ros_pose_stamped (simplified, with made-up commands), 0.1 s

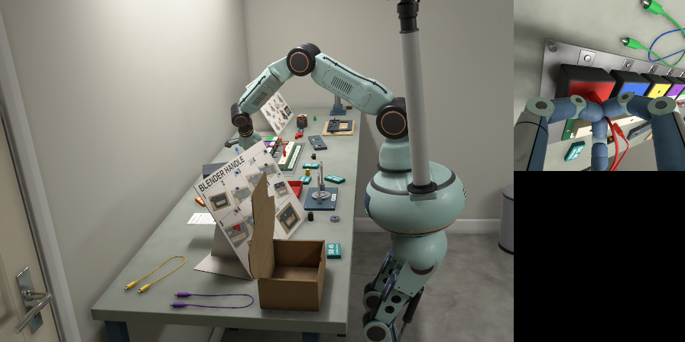R 548 -277 929, -6 -51 -86, -18 -84 51, 2, tips 0 -5 129, 9 6 132, -10 6 133. Base. Camera 62 1757 1629, 22 -91 -34, -98 -20 -9
pose: {position: {x: 0.5479, y: -0.2775, z: 0.9288}, orientation: {x: 0.960, y: -0.097, z: -0.003, w: 0.264}}
gripper: {position: 0.0019}
thumb: {thumb_x: 0.0000, thumb_y: -0.0047, thumb_z: 0.1286}
index: {index_x: 0.0090, index_y: 0.0057, index_z: 0.1323}
middle: {middle_x: -0.0098, middle_y: 0.0059, middle_z: 0.1327}
base: {forward: 0.0000, left: 0.0000, turn_left: 0.000}

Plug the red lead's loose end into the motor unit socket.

pose: {position: {x: 0.5488, y: -0.2776, z: 0.9268}, orientation: {x: 0.960, y: -0.096, z: -0.004, w: 0.261}}
gripper: {position: 0.0000}
thumb: {thumb_x: 0.0000, thumb_y: 0.0003, thumb_z: 0.1250}
index: {index_x: -0.0069, index_y: -0.0042, index_z: 0.1190}
middle: {middle_x: 0.0067, middle_y: -0.0042, middle_z: 0.1192}
base: {forward: 0.0000, left: 0.0001, turn_left: 0.000}
